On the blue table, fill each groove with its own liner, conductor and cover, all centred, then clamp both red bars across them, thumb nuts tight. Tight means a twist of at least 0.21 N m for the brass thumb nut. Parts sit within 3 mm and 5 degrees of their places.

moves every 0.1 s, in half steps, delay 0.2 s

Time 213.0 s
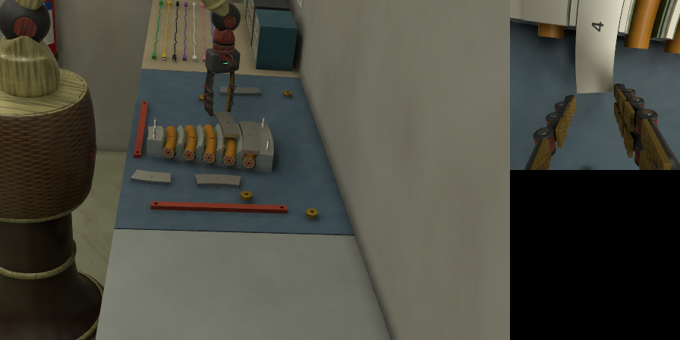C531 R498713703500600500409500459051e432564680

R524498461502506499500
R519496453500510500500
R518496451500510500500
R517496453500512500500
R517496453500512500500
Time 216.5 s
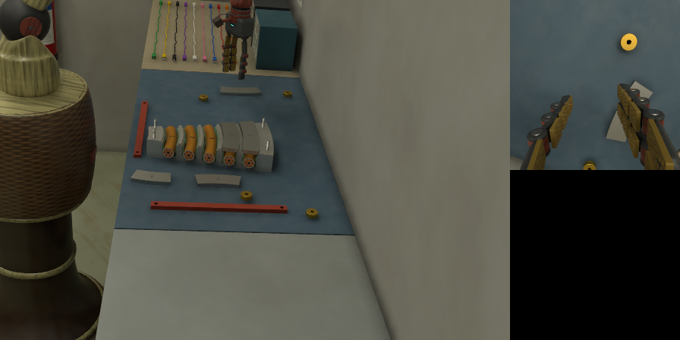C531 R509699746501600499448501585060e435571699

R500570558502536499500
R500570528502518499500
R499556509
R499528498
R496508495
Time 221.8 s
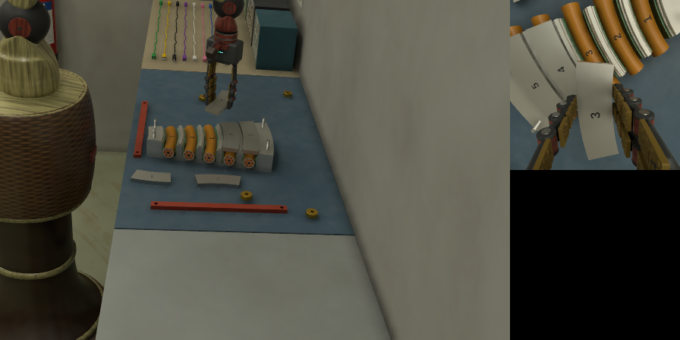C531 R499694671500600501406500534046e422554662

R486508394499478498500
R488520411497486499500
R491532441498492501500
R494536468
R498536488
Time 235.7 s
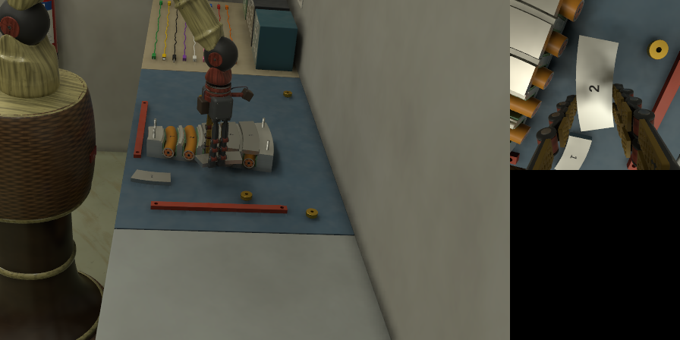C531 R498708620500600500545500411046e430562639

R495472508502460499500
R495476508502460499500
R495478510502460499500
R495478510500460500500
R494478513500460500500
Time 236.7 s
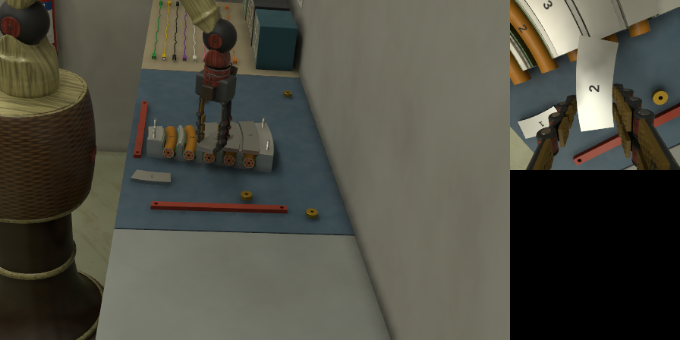C531 R496699625499600500594501467046e423556643

R493486515500460500500
R493486515502460499500
R493486515502460499500
R493486515502460499500
R493488515500460500500
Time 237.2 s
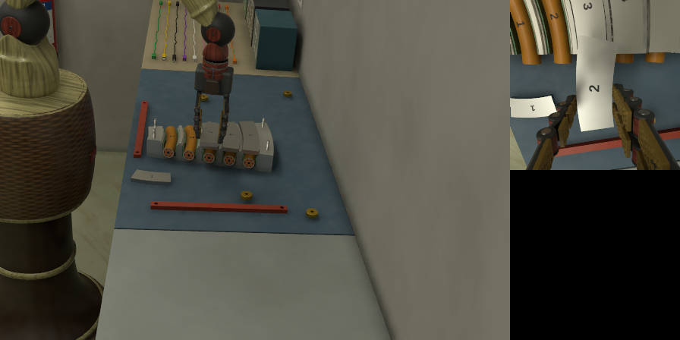C531 R495697628500600499600500498046e421555645

R493490515502460499500
R491492516502460499500
R493490515502460499500
R491490516500460500500
R493490515500460500500
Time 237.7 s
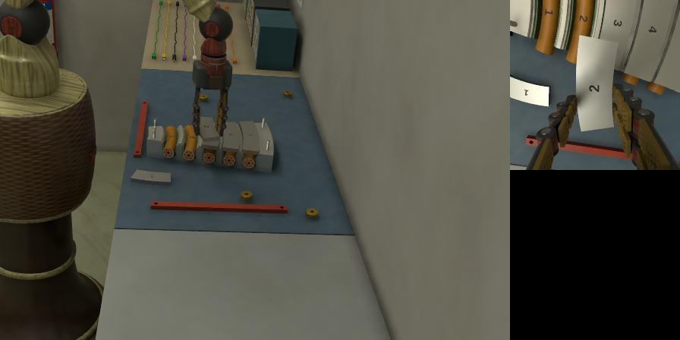C531 R493695633500600500594500534046e419553647

R491492516500460500500
R493492515502458499500
R493494515503458501500
R492494514503460501500
R490494514500460500500
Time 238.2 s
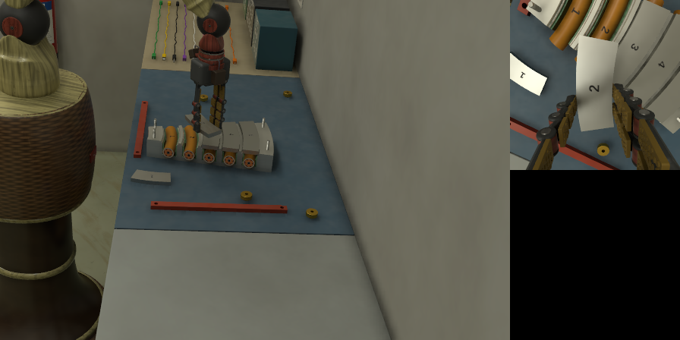C531 R492694637500600499576500565046e417552649

R491492516500460500500
R491492516500460500500
R493492515502462499500
R495494508502476499500
hold
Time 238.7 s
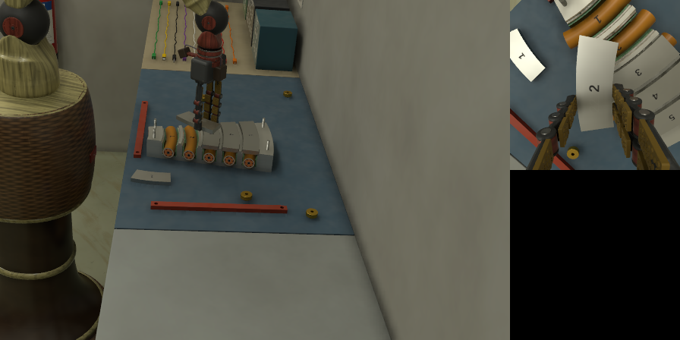C531 R490694641500600499548501588046e416552651

hold
R497496499501500502500
R497494499
R496494501500490500500
R495494508500476500500
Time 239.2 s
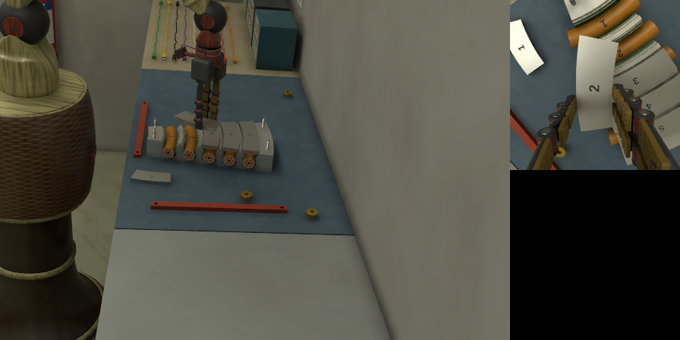C531 R490694642500600500538500592046e416551651

R492494514500464500500
R491494516500460500500
R491494516500460500500
R491494516501460502500
R493494515503460501500
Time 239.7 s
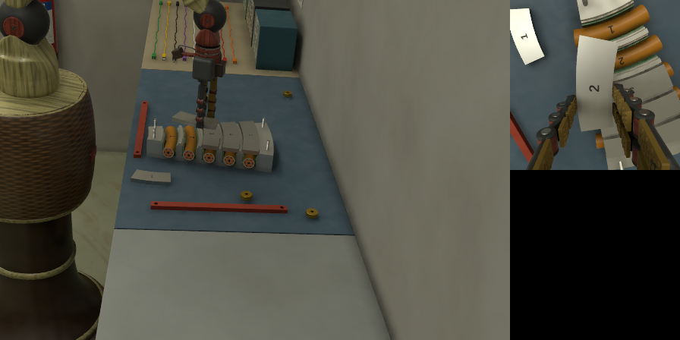C531 R489694645500600499518501598046e415551652

R492494514502460499500
R492494514502460499500
R493492515500460500500
R491494516501460502500
R491496516500458500500
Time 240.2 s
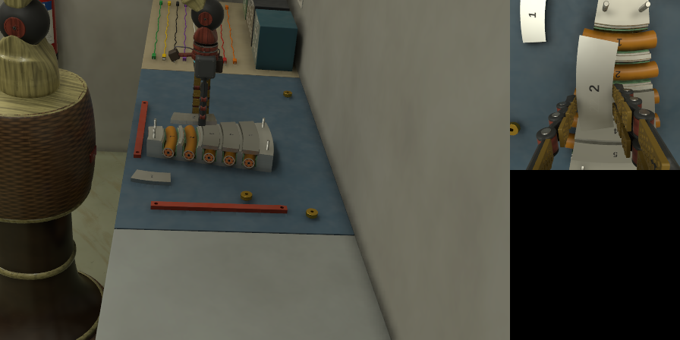C531 R488694649500600500482500598046e414550654

R490496514500458500500
R490494514500460500500
R491492516501460502500
R493494515501460502500
R493494515500460500500
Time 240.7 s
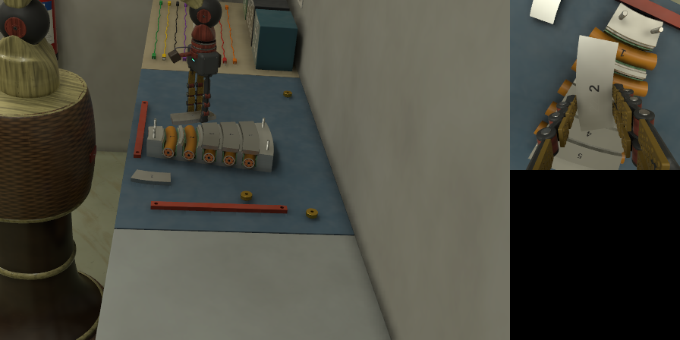C531 R486694653500600499448501585046e413550656

R491494516500460500500
R491492516500460500500
R491492516500460500500
R491494516502460499500
R491496516501460502500
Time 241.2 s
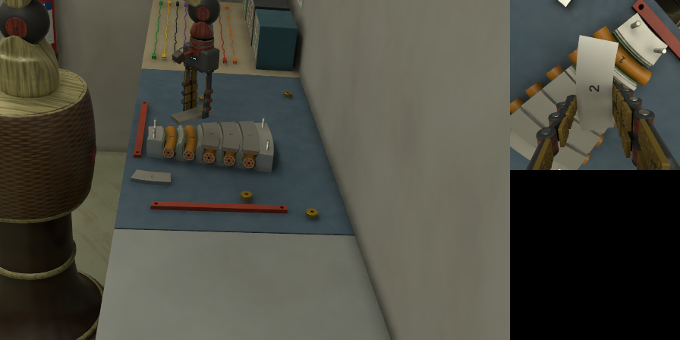C531 R484694658500600499421501562046e412550657

R490496519501460502500
R492496518500460500500
R490494519500460500500
R489494517500460500500
R490496519500460500500
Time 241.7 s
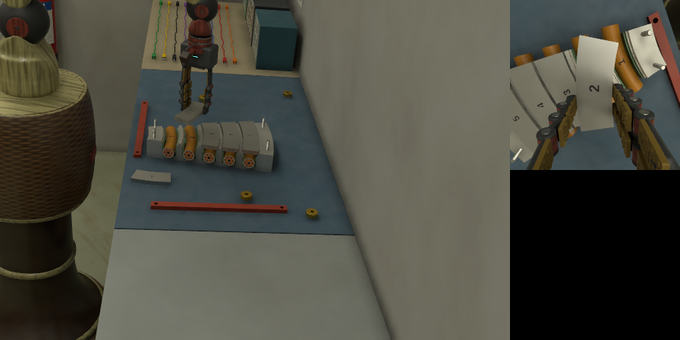C531 R483695663500600500405500530046e411549659

R490498519500460500500
R491498521500458500500
R491498521502458499500
R489502523502462499500
R487506528500468500500
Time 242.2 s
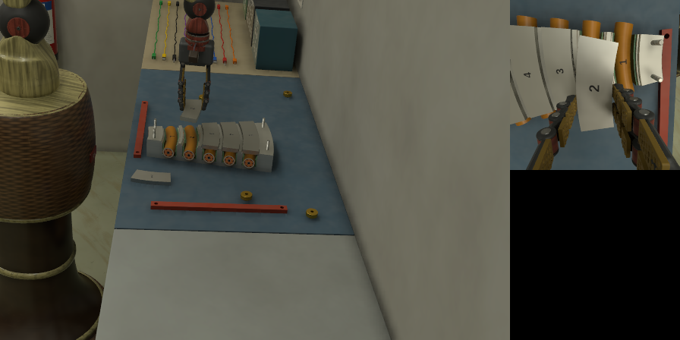C531 R481695668500600499400500494046e410549661

R485518529498478501500
R488532524500490500500
R490538514
R495532504
R497520499
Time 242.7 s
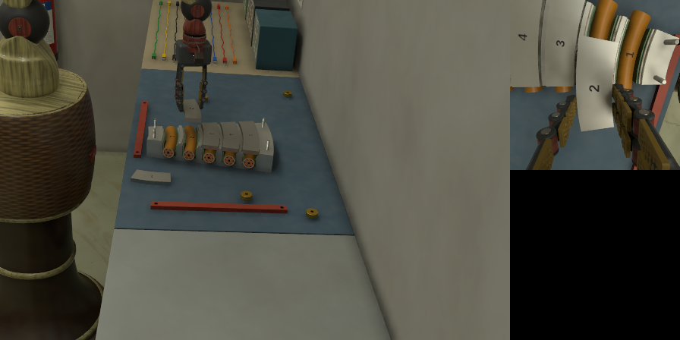C531 R478700675500600499405500470046e412551664

hold
hold
hold
hold
R499508498e518504504
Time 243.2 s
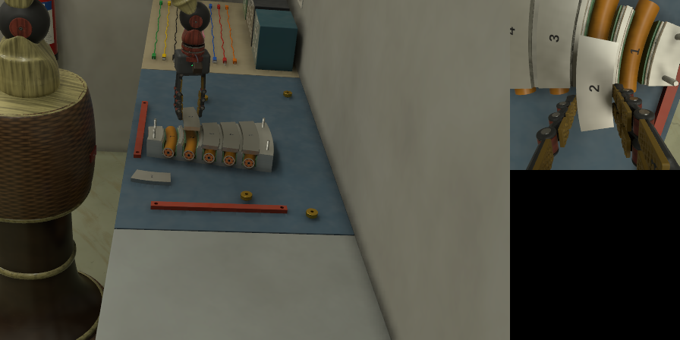C531 R478706676500600500404500470046e415553665

R500518500e527510505
R499522498e528516507
R500514496e518514504
R498506494e513510501
R497500497e510508503
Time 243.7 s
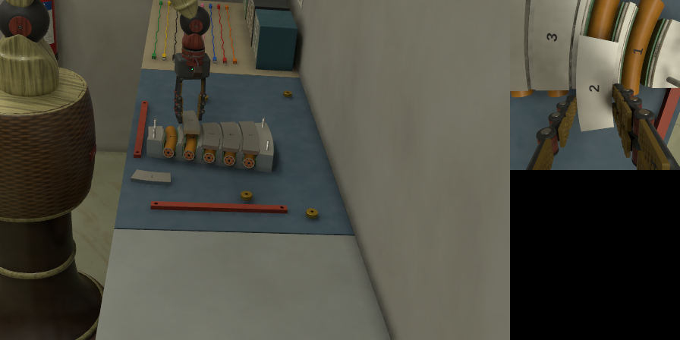C531 R478710676500600500404500470046e419555666

R499498498e510508503
Re509506501
R499494498
R495494498
hold
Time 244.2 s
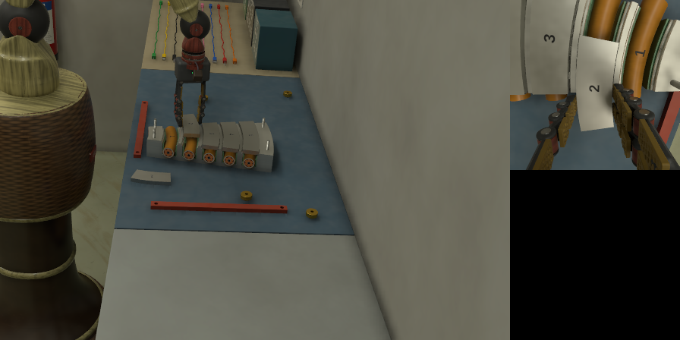C531 R478712676499600500404499471046e420556666

R497498499500500500510
R499498498500500500505
hold
hold
R497498503
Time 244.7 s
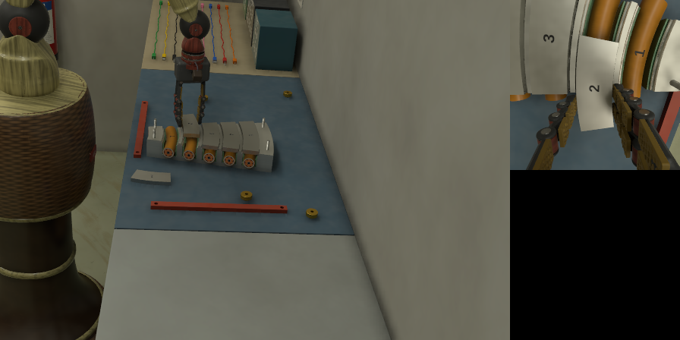C531 R478712676500600500404500470047e420556666

R487498528500488500500
R477498558500478500500
R467502578502482499500
R468504574502492499500
R487502545
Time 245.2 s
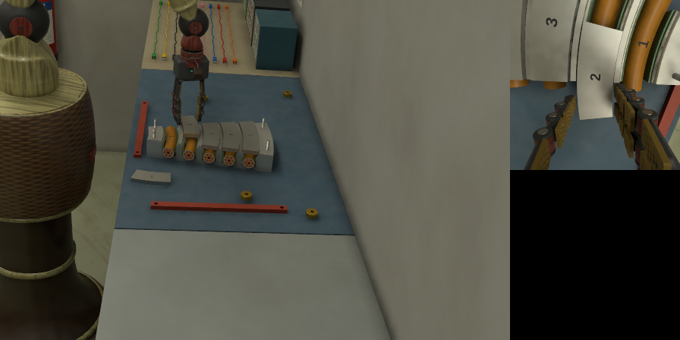C531 R476712681500600499407500463051e419556669

R511498513
R523496483503504501500
R521498464502508499500
R516498458500512500500
R514498458500512500500
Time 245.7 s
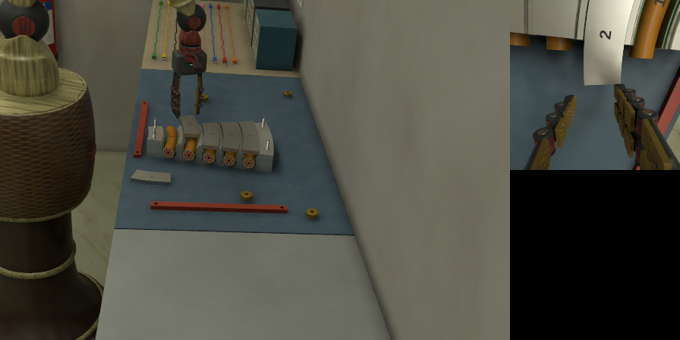C531 R475712691500600500408500461051e420557673

R514496458500512500500
R513498459499512498500
R510496469499510498500
R504496483
R499496498500502500500
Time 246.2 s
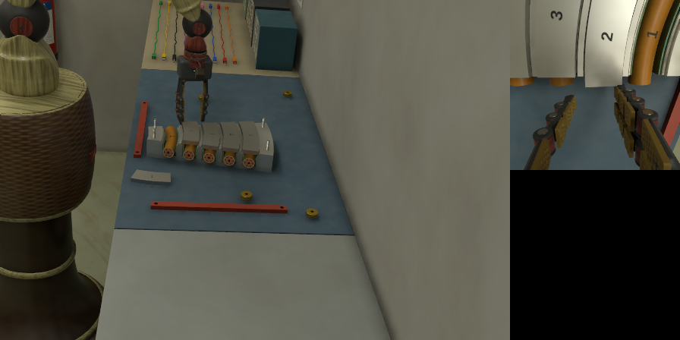C531 R479713681500600500404500471051e422557668

R496494506
R495482504
R494468502
R489462500499498498500
R486468497500496500500
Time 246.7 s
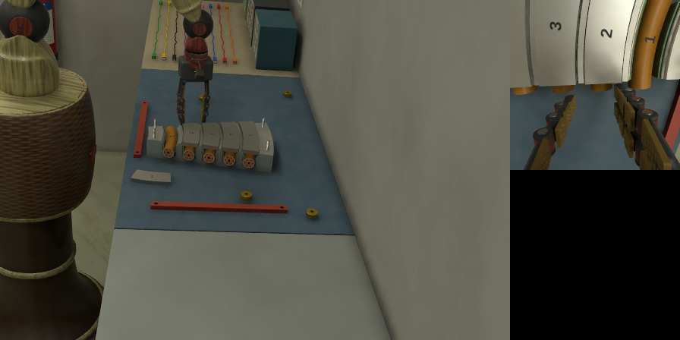C531 R480712680500600500404500474051e421557668

R488480496
hold
hold
hold
hold
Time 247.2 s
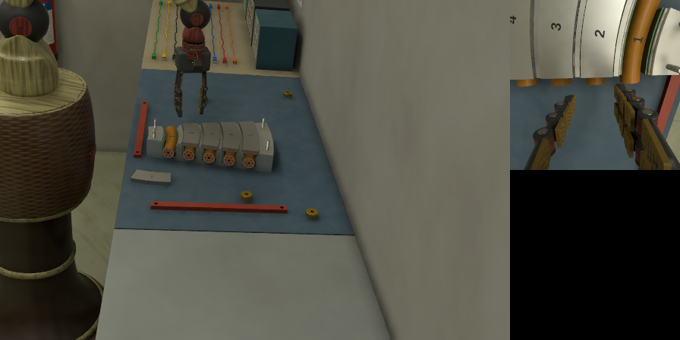C531 R478706680500600500404500472051e417553667

R493474486500510500508
R487456471500522500500
R478458442499542498500
R466478421500560500500
R465492413500572500500
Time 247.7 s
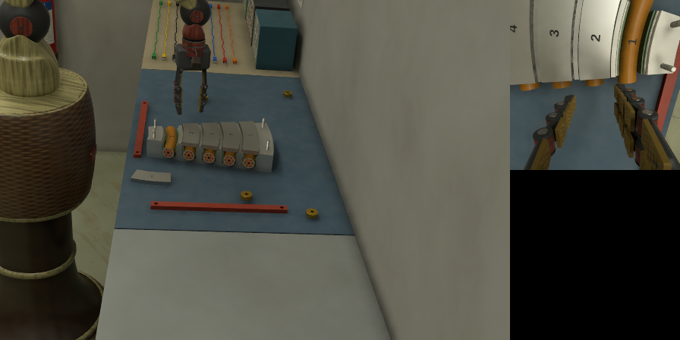C531 R477702677500600500402500479051e413551665

R467494416498574501500
R469498422498572501500
R470498424498572501500
R470498424498574501500
R470496424499574503500
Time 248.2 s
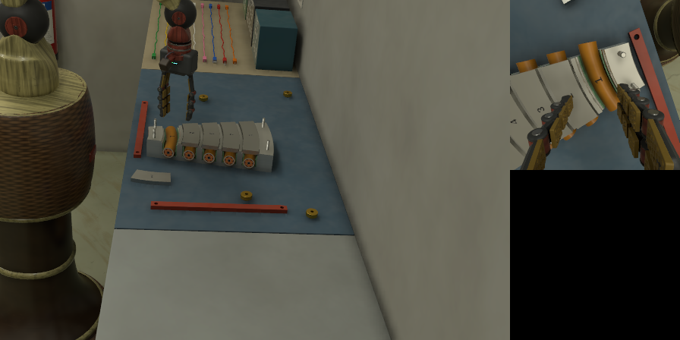C531 R469699657501600501407501536059e405547657

R468498426499572503500
R470498426498572501500
R469498422498572501500
R466502421498574501500
R466516419498574501500
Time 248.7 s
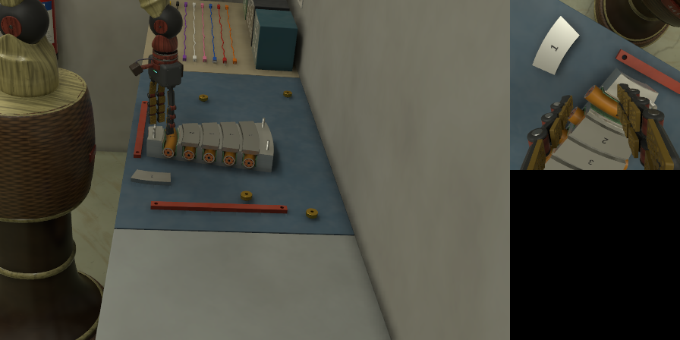C531 R462699639501600501447500585059e401546650

R466534421496570501500
R474556435497554503500
R481570454498536501500
R488568474498518501500
R492552490
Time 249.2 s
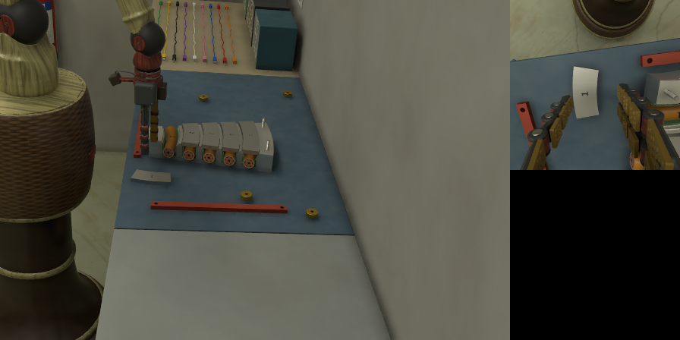C531 R455705620500600500503500600059e403549642

R496528500
hold
R498498501
hold
hold
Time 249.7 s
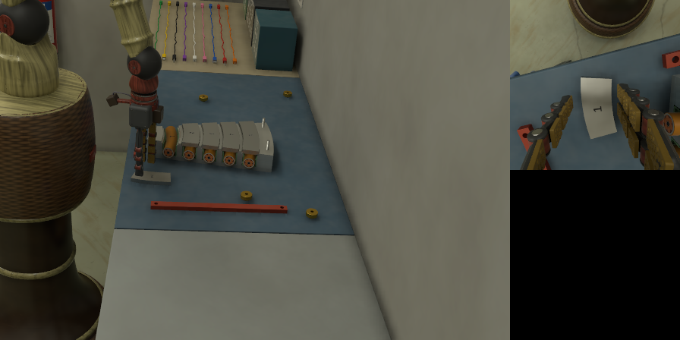C531 R453717616500600500511500599059e411555636

hold
R497516503
R497534503
R495538504
R500526500
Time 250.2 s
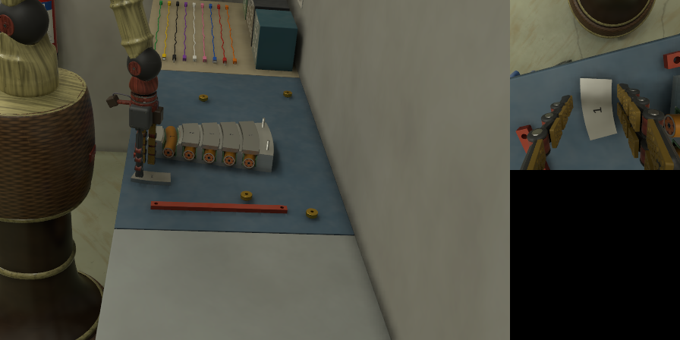C531 R453719616500600500511500599059e412555636

R498512501
hold
hold
R496498501500502500475
R498498501
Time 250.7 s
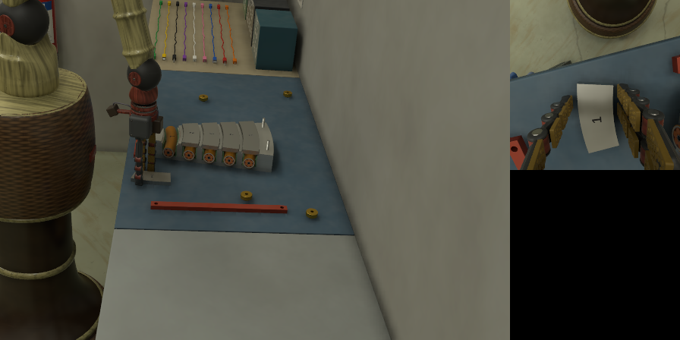C531 R453725617500600500511500599059e416560634

R497498499500500500500
hold
R498496501
hold
hold
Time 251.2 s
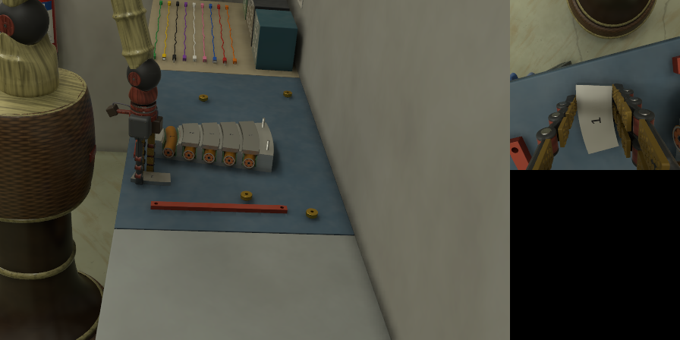C531 R453725616500600500512500599046e416560634

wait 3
R498494501
R498482501
R500468500
R500448500
R498438501500498500500
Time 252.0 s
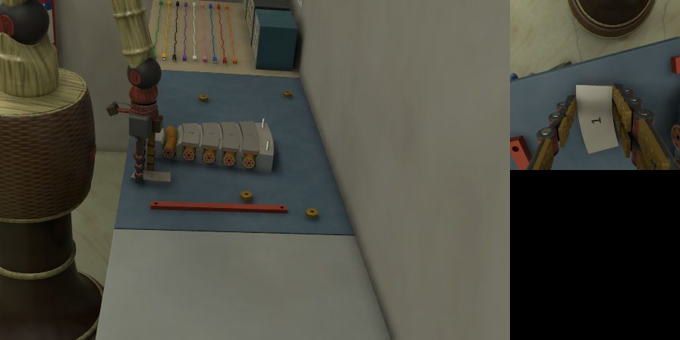C531 R453723616500600500512500599046e416559634

R500436500499484498500
R499446503500470500500
R501454504500462500500
R503458503500460500500
R502462506502460499500
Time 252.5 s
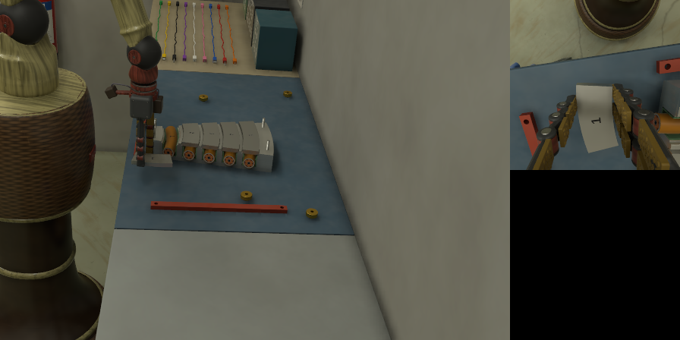C531 R453710617500600500498500600046e406551639

R502462506502460499500
R503464507500460500500
R505466509499460498500
R505468513501460497500
R508470516501460497500
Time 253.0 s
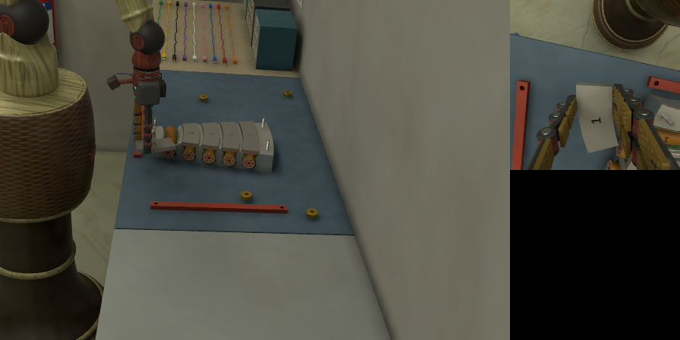C531 R454702618499600499463500593046e400547643

R509472518500460500500
R511476519500460500500
R512478521502460499500
R513482523502460499500
R514486525501460497500
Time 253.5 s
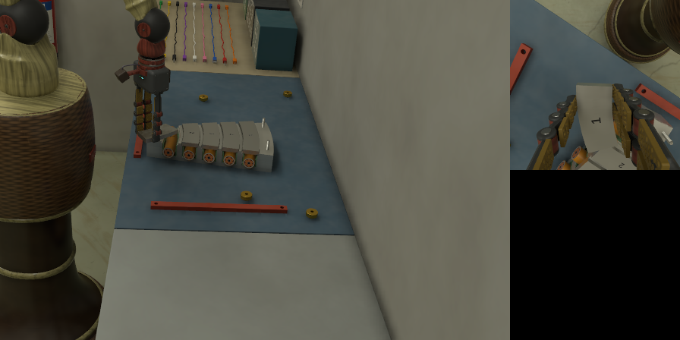C531 R457696623500600499433500574046e397545646

R514490527501460497500
R514492527502460499500
R515494529502460499500
R516498530502460499500
R516502532502460499500
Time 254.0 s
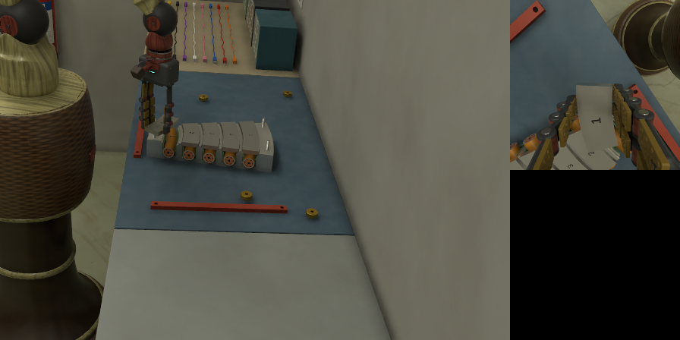C531 R461694629500600499411500545046e397544648

R520508535502466499500
R520516537501472497500
R516528530501484497500
R510538520
R503538507
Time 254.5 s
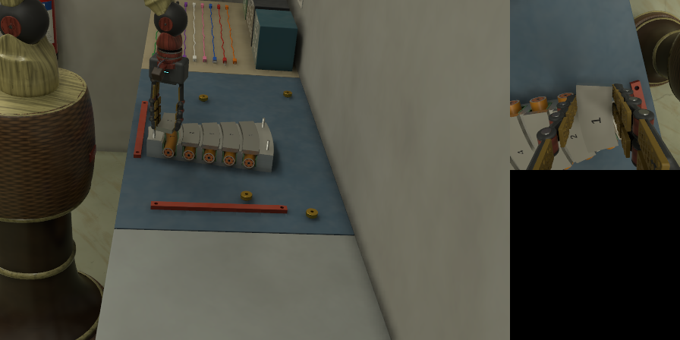C531 R466697638500600499401500517046e402546650

R500528500502500499500
R497514497
hold
hold
hold
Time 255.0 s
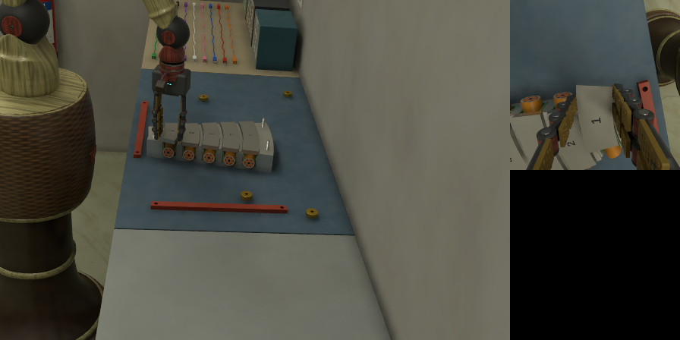C531 R467706640500600500401500516046e409550650

hold
R496508500
R491520499
R491526499
R496518501500498500500
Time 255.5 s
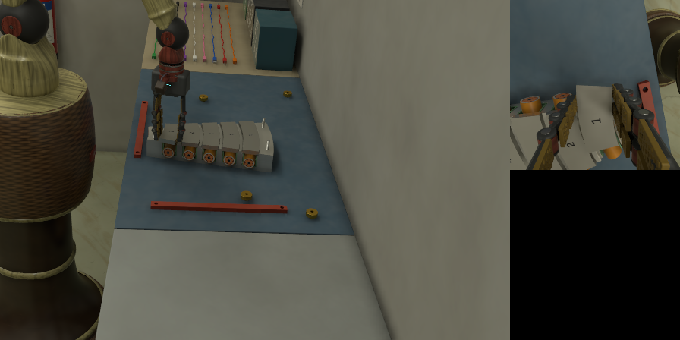C531 R467707640500600500401500516046e410550650

R498510501
R498502501
R498498501
R500496500
R498496501
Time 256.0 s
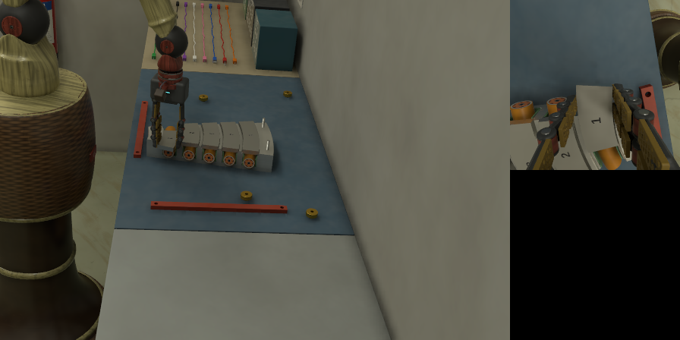C531 R467712640500600500401500515046e413553649

R494496500
R494496500
R497498499499500498510
R497498499500500500505
hold
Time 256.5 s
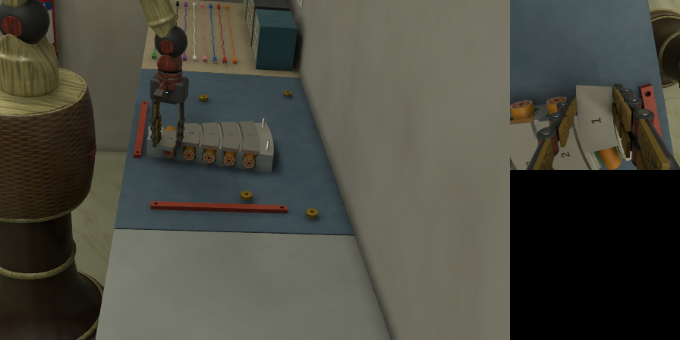C531 R466712640500600500401500515046e413553649

hold
hold
hold
R499498496
R495498474500508500500
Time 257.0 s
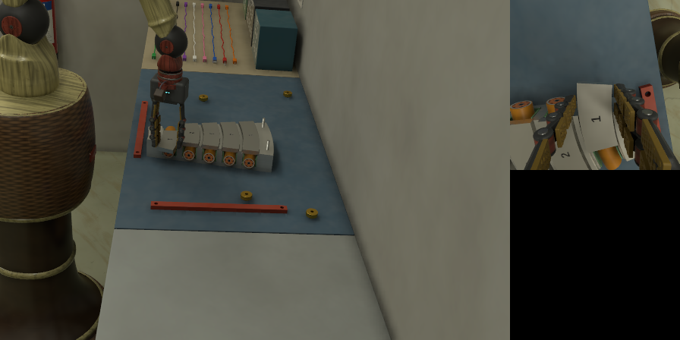C531 R466712640500600500401500515051e413553649

R490498450500516500500
R486502433499514498500
R486504435
R500502460
R516498492
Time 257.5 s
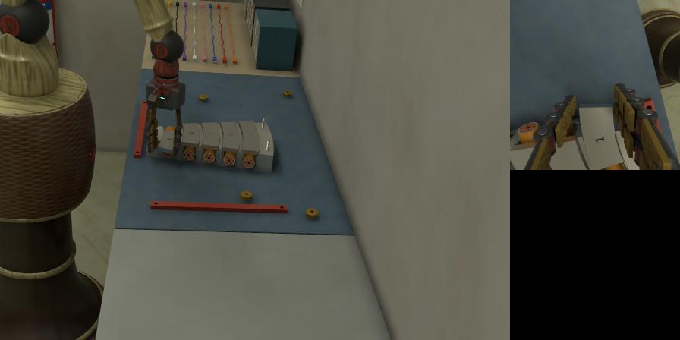C531 R465712630501600500403501523051e413553645

R522498524498494501500
R517498547498486501500
R512498555500482500500
R509496554500480500500
R506496538500486500500
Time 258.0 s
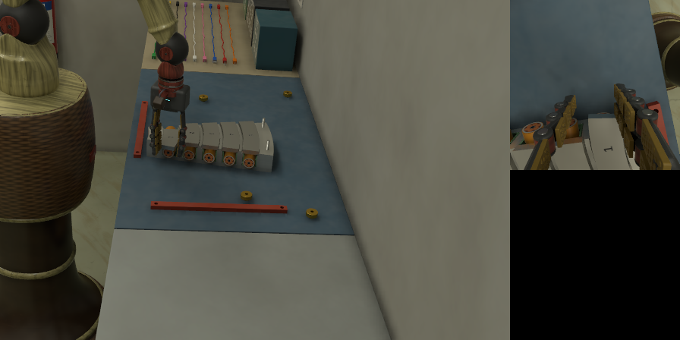C531 R468713633500600499401500517051e415554645

R501498521502492499500
R499498503
R497494491
R497482491
R493468494
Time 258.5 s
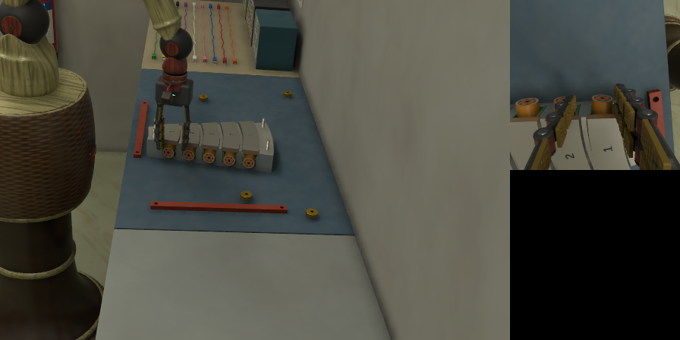C531 R470713639500600500400500508051e416554649

R490464497499502498500
R487468499500504500500
R489480500500504500500
hold
hold
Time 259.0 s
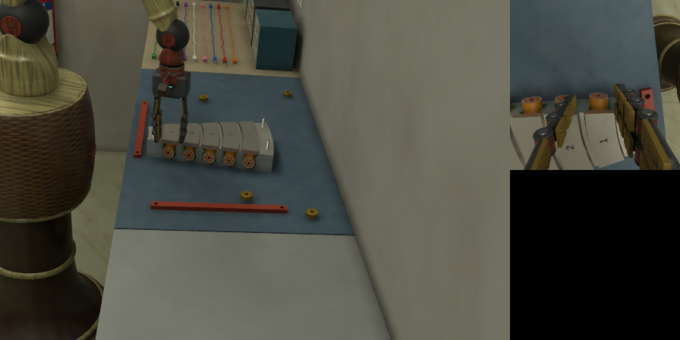C531 R468706638501600500401501510051e410551649

hold
hold
R505476490500506500485
R515456477500516500500
R538458452500536500500
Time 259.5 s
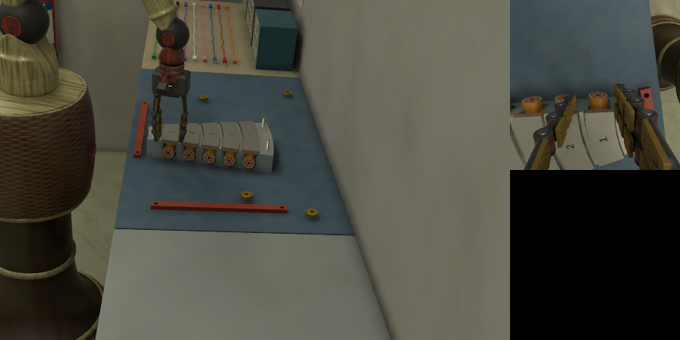C531 R468706638501600500401501511051e410550649

R553476429500552500500
R564490414500564500500
R564496414500568500500
R559498418498570501500
R556496421498570501500
